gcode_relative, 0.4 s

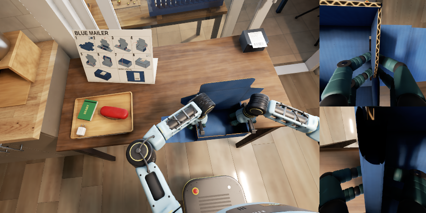R 464 -113 0, 1 1 -100, 3 100 1, 4, tips 19 -11 106, 19 9 106, -19 9 106, -19 -10 105. L 471 116 22, -7 9 -99, 3 100 9, 0, tips 19 5 129, 19 -9 131, -19 -4 129, -19 11 132. Base. Camera 228 236 859, 41 5 -91, -11 -99 -10

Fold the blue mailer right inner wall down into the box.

T1 G91 G1 X-0.2 Y0.3 Z0.1 A0.0 B0.0 C0.0 S0.0
T2 G91 G1 X0.3 Y0.2 Z1.3 A-2.6 B-0.5 C0.2 S0.0
